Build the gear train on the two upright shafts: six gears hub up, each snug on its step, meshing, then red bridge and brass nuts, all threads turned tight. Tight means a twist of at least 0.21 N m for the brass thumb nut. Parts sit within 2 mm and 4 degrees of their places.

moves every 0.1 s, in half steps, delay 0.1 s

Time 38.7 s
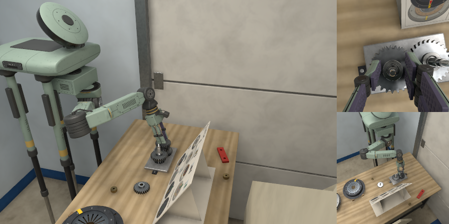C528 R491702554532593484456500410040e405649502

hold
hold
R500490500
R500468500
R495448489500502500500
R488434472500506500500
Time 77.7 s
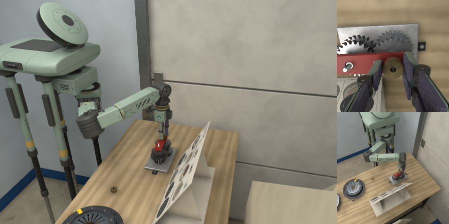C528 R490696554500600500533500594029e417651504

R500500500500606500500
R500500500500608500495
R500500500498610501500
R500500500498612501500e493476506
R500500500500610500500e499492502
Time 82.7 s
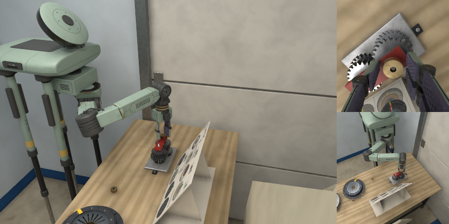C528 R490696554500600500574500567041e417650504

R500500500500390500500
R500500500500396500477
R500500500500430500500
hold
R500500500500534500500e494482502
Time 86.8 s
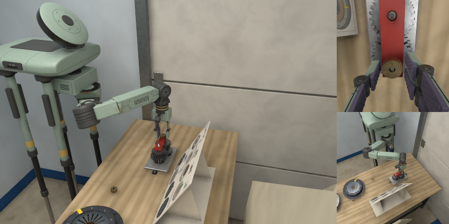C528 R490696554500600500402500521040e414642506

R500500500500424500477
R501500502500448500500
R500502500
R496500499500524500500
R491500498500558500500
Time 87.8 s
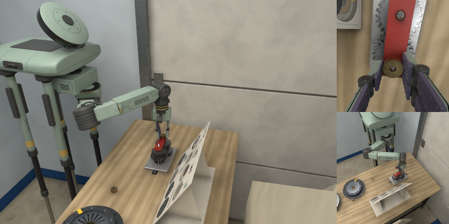C528 R490697554501600500401501516029e414642506

R493500504501556502500
R494500502501542504500
R498500499501524504500
hold
hold
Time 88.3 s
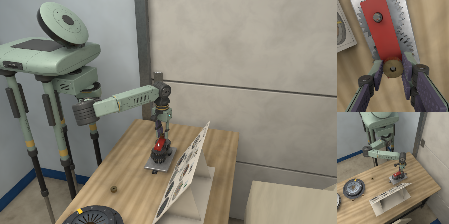C528 R491697554500600500417500556028e413638507

R498500501500504500514
hold
hold
hold
hold
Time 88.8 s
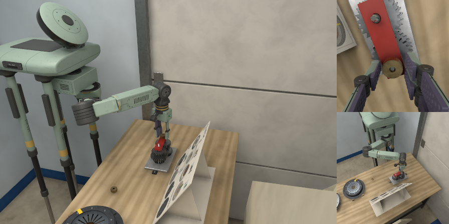C528 R490697554500600500418500557041e413638507

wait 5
R500502500
hold
hold
hold
R494480493500492500500
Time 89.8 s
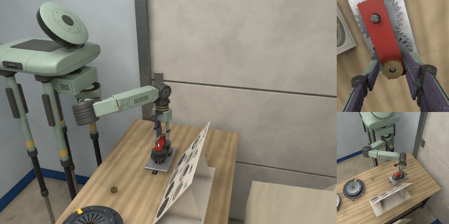C528 R490697554500600500418500558042e413638507

R487460483500478500503
R468464461500448500500
R452480441501422502503e441542476
R442492429501408502500e434558473
R442498429500404500500e426544482
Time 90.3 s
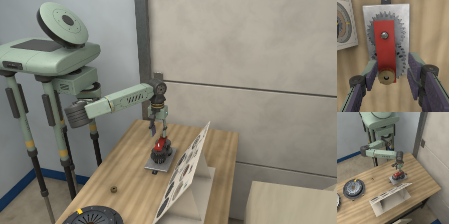C528 R484690546500600500403500525046e405641504

R443506431500402500500e415514495
R441512432501404502500e418504503
R440520430501404502503e419506507
R442528429500404500500e421516508
R443536431500404500500e422512512
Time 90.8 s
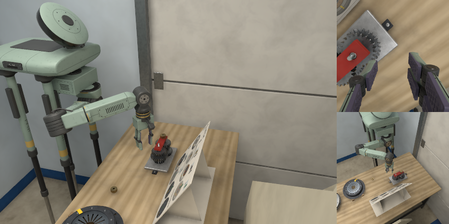C528 R469692529500600500416500446047e382648503

R443542431500406500500e431526512
R443544431500404500500e438546510
R443546431500404500500e438530516
R443546431498404501500e441522519
R443546431498404501500e449536517
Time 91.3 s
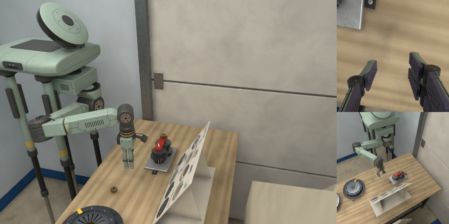C528 R452704507500600501500501400049e363656506

R445546433500408500500
R449542438500414500500
R459530453498434501500
R474520468498454501500
R487510485500478500500
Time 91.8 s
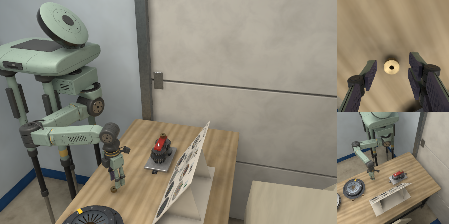C528 R438715490500600501572501430049e351666510

R497504497500494500500
hold
hold
R497516503498500501494
R495530504498502501488
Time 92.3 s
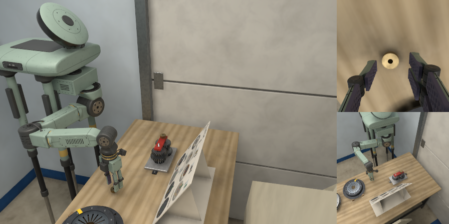C528 R436717488500600500578500438049e350667511

R497532503
R498524501500502500473
R500516500
hold
R500504500
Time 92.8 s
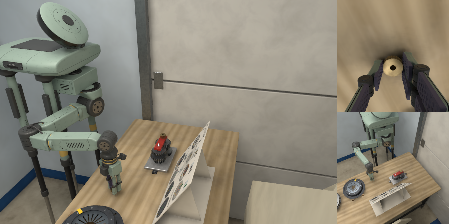C528 R435723489499600500578500437029e349670511

hold
hold
R500482500500498500500
R503456503500494500500
R514430513500478500500
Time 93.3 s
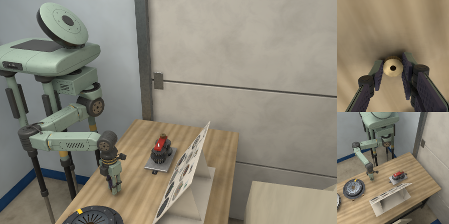C528 R435722489499600500578500437028e349669511

R528422525500458500500e522446491
R540434538500436500500e530442489
R551454548502418499500e541462484
R554470551502414499500e546484480
R555474553500412500500e548464486
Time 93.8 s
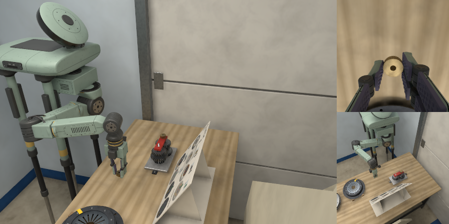C528 R444705497500600499598500480028e355657509

R555472553500412500500e548466486
R555472553500410500500e555486482
R554474551500410500500e559496481
R555476553500410500500e557472490
R555474553500412500500e558468493
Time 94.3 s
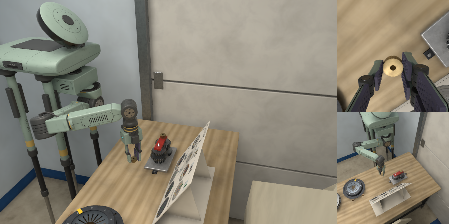C528 R457698510500600499585501553028e370652504

R554474551502414499500e564490490
R557476552502412499500
R558478556500414500500
R561486559500422500500
R560494557500434500500
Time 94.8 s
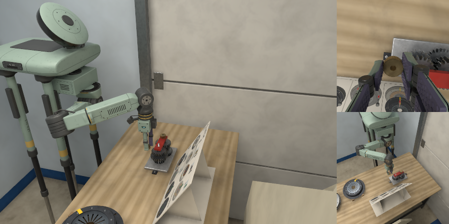C528 R474691526500600500509500600028e389649502

R548500544500456500500
R532504530499476498500
R517502514501490498500
hold
R500500500
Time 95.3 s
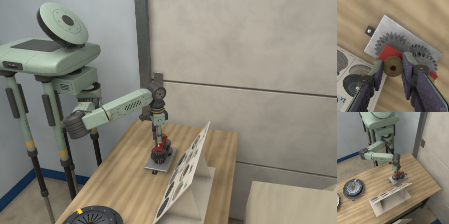C528 R485691537500600500472501596028e404650502

hold
hold
R500502500500498500500
R499506498
R499508498
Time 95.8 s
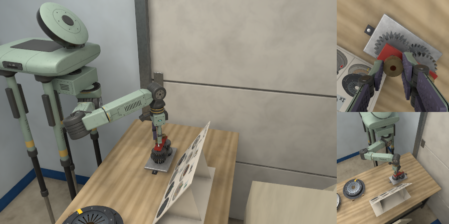C528 R485691537501600500471500596028e404650502

R498510501
R498510501
R500512500
R500516500
R500516500
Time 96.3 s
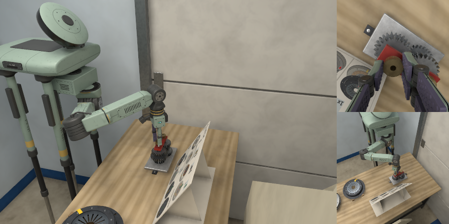C528 R485694537501600500471500596028e404651501

hold
hold
R498502501500544500505
R498502501500590500500e490466507
R498502501500610500500
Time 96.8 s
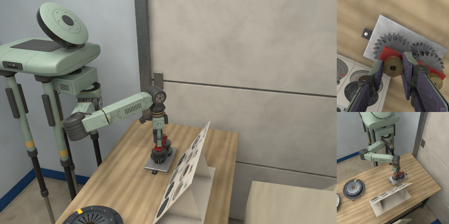C528 R485695537501600500484500599028e404651501

R499502502501610502500
R499502502501608502500
R499502502500608500500
R499502502500610500500
R499502502501610502500e499486504
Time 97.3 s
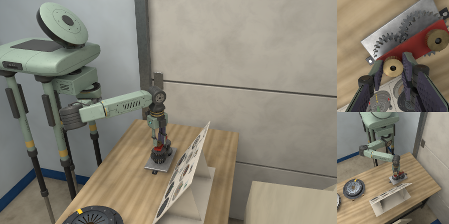C528 R485695537501600499583500556028e401641504

R499502502501610502500e504500501
R499502502501608502500e506506498
R499502502501612502500
R501502502500612500500e504502499
R501502502500610500500e504504499
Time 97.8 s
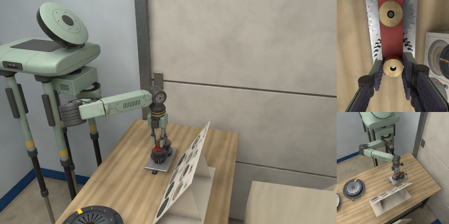C528 R485695537500600500591500458028e401638505

R501502502501610502500e505510496
R501502502500612500500e502500501
R501502502500610500500e500500500
R501502502500608500500e500500500
R501502502500610500500e499494502
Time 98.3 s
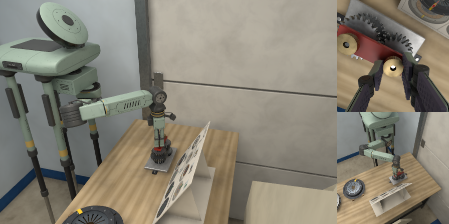C528 R485695537499600500509500400028e401639505

R501502502500610500500e500502500
R500502500500608500500e500502500
R500502500500608500500e499506498
R500502500500608500500e499504498
R500502500500610500500e499504498
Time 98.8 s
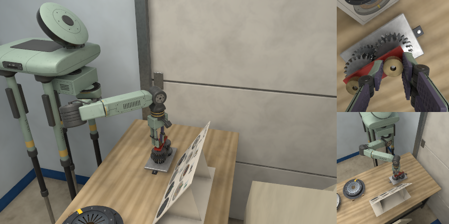C528 R485695537500600501419500442028e401639505

R500502500500608500500e497492503
R500502500500608500500e500502500
R500502500500608500500e498498501
R500502500500608500500
R498502501500602500500
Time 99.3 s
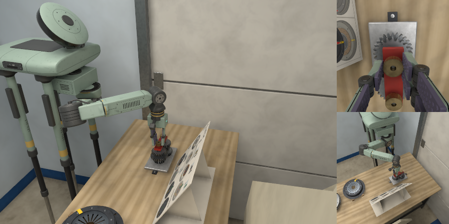C528 R485695537501600500405500530028e401639505

R498502501500570500500
R498502501500524500512
R498502501500464500500e504522491
R498502501500416500500
R502500499500394500500
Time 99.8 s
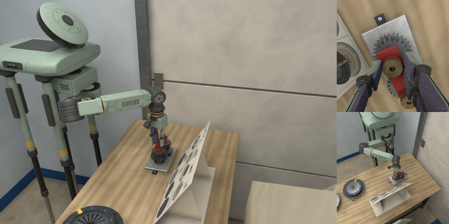C528 R485696537501600501418500557036e400635506

R502500501500388500500
R501500502500390500500
R500500500500388500500
R500500500500392500500e514540490
R500500500500392500500
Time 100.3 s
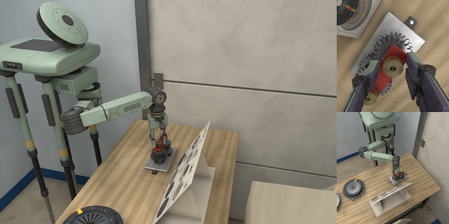C528 R485695537500600501409500458041e402646503

R500502500500390500500e504506499
R500500500500392500500
R500498500500390500500e501494502
R500500500500392500500e499490502
R500500500500392500500
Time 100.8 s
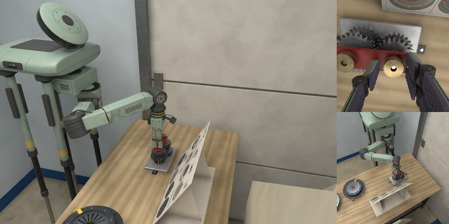C528 R485696537499600500490500400041e404649502

R500500500500388500500e500498500
R500502500500390500500e498496501
R498500501500390500500e496494501
R498500501502390499500e496496501
R500500500500396500484
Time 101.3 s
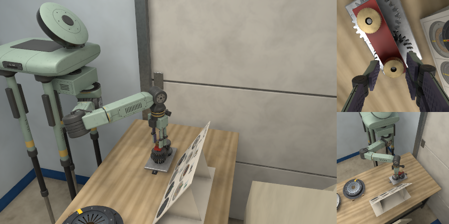C528 R485696537499600499575500433041e404649502

R500500500500432500500
hold
R500500500500536500500
R500500500500586500500
R500500500500606500500
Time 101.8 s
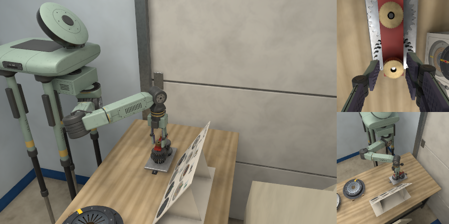C528 R485696537499600499591500459040e404649502

R500500500500610500500
R502500499500608500500
R501500502500608500500
R501500502500610500500e497488503
R500500500500608500495e498496501
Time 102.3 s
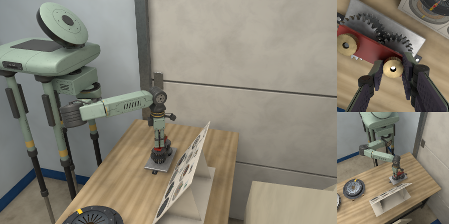C528 R485696537499600500511500401029e402639505

R500500500500610500500e498500501
R500500500500612500500e498500501
R500500500500608500500e499506498
R500500500500610500500e498502499
R500500500500610500500e499494502
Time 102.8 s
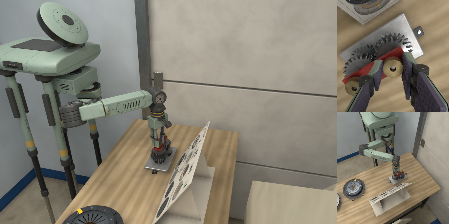C528 R485696537500600501420500440028e401640505

R500500500500612500500e498498501
R498500501500610500500e500500500
R498500501500610500500e502504499
R498500501500610500500
R498500501500604500500e497474511
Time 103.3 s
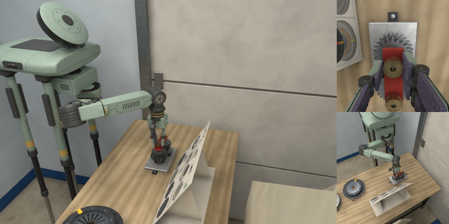C528 R485696537501600500405501530028e400639505

R498500501501570502500
R499500502501532502500
hold
R499500502500502500500
hold
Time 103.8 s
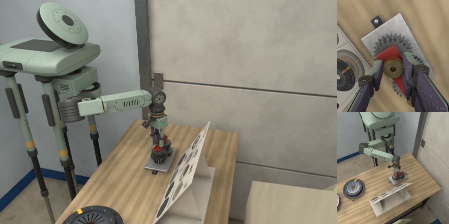C528 R485696537501600500434500575028e400635506

hold
R499500502500452500512
R501500502500406500500
R501500502500388500500
R500500500500390500500
R500500500500388500500e513546486
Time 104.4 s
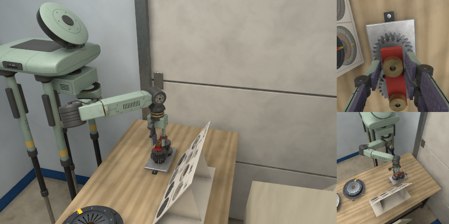C528 R485696537501600500405501530040e401640504

R500500500500392500500
R500500500500388500500
R500500500500390500500e506512498
R501500502500392500500e502498501
R500500500500390500500e504500501
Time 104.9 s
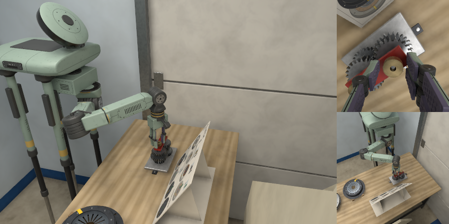C528 R485696537500600501427500432041e403650502

R500500500500390500500e501492502
R500500500500390500500
R500500500500390500500e502502499
R500500500500390500500e498496501
R498500501500390500500e498498501
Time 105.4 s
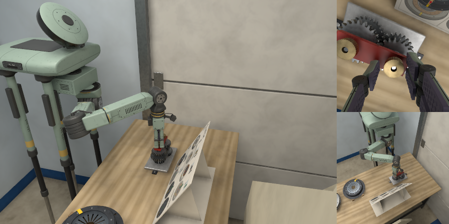C528 R485696537499600500521500402041e404649502

R498500501500390500500e496494501
R500500500500390500500
R500500500500388500500e500500500
R500500500501390502500e498494501
R499498498500390500500
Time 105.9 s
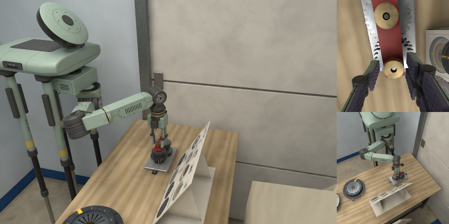C528 R485696537500600499595500469041e404649502

R500500500502390499500e498500501
R500502500500392500500e496494501
R500500500500392500500e502504499
R500500500500398500484e498496501
R501500498500428500500
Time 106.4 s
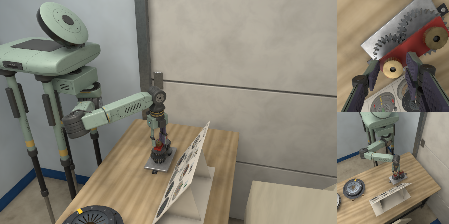C528 R485696537500600500575500566041e403650502

R500500500500476500500
R501500502500536500500
R500500500500584500500e492466509
R500500500500606500500
R500500500500612500500
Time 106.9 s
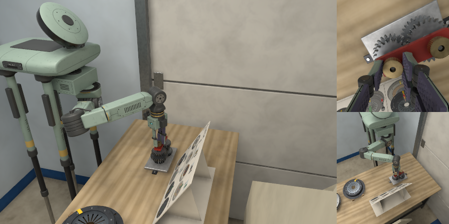C528 R485696537500600500574500567029e402646503

R500500500500612500494
R500500500498608501500e499486504
R500500500498610501500
R500500500500610500500e501498502
R498500501500610500500e502504499
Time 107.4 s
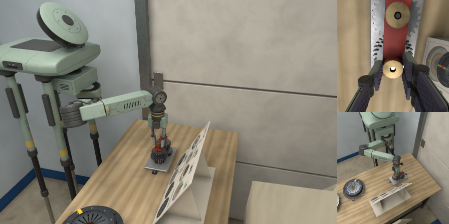C528 R485696537500600499598500479029e401638505

R498500501500608500500e501508498
R498500501500610500500e499504498
R498500501500610500500e499494502
R498500501501608502500e500500500
R499500502501608502500e502502499
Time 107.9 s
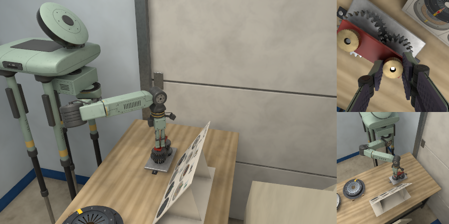C528 R486696537500600500521500402029e401639505

R499500502500608500500e501506498
R499500502500610500500
R499500502500610500500e500502500
R499500502500612500500e499506498
R499500502502612499500e501510498
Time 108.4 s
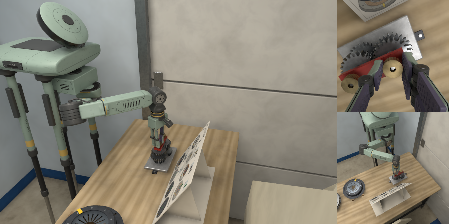C528 R485696537500600500427500432029e401639505

R499500502502610499500e498500501
R499500502502612499500e501508498
R501500502500608500500e500500500
R501500502500608500500
R501500502500602500500
